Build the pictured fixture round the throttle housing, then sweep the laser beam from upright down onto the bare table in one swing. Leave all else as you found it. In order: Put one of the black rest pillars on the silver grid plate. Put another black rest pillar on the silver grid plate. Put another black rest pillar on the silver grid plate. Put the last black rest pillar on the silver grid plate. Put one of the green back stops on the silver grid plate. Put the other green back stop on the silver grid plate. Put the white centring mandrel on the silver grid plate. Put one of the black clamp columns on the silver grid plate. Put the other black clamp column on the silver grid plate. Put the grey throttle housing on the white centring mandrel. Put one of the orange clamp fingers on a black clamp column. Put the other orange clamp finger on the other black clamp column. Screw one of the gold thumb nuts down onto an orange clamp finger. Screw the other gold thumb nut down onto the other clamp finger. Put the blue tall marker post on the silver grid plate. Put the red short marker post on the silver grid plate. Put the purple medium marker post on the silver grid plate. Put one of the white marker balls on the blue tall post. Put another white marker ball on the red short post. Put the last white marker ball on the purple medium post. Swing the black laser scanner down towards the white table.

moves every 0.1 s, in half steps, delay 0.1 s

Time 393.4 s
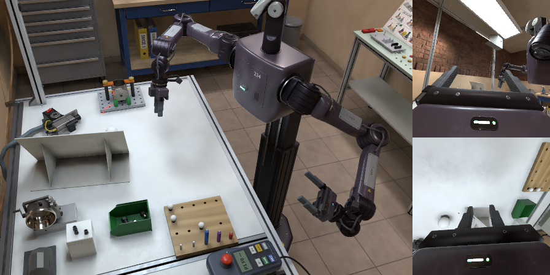C541 R454764593494595469543475413037e478699685 L588739470423443530537500593110e663730524

hold
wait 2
R500500504
hold
hold
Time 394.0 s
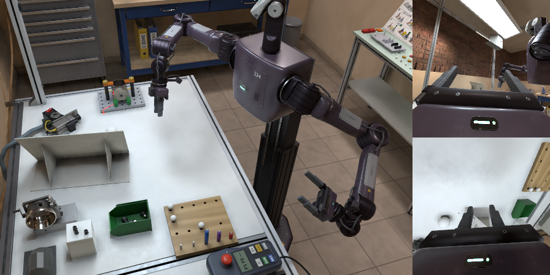C541 R454764593494595469543475413037e478699685 L589739470423443530537500593110e663730524

hold
B504502505
B515507518
B527514534
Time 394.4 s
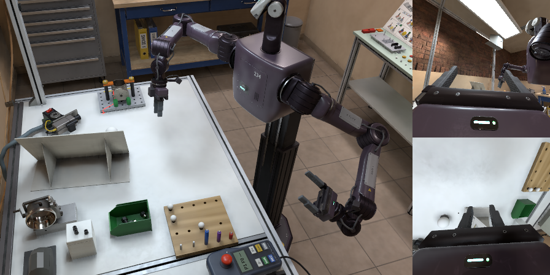C541 R453763589495595469545474414037e474699680 L591738470423443529535500594110e663730523

B538519546
B544523554
B547525557
B544524555
